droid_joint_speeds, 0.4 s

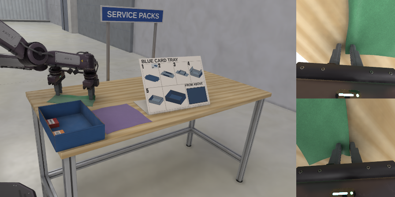R joints 45 -7 -25 36 -41 -65 -73, 609 3 17, 10 11 -99, 68 72 15, 20. L joints 5 7 -30 92 40 -91 -53, 461 144 17, 10 10 -99, -68 -72 -14, 20. Torso joints 837. Base. Camera 145 -1212 533, 54 76 -37, 83 -56 7

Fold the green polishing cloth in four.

[0.01, 0.00, -0.02, 0.01, 0.04, 0.11, -0.02, 0.82, 0.07, 0.11, -0.12, 0.00, 0.04, 0.02, 0.08, 0.81, 0.000, 0.000, 0.000, 0.000]
